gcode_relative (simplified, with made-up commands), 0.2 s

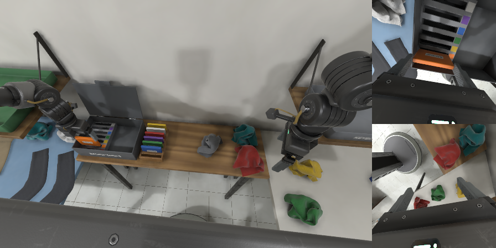R 380 -270 302, 0 0 -100, 94 -34 0, 110. L 467 530 113, 0 0 -100, 0 -100 0, 99. Base. Head 6 54. Camera 123 8 779, 58 6 -81, 10 -99 0

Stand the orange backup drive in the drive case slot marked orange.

T2 G91 G1 X0.1 Y0.3 Z-3.7 A0.0 B0.0 C0.0 S88.0
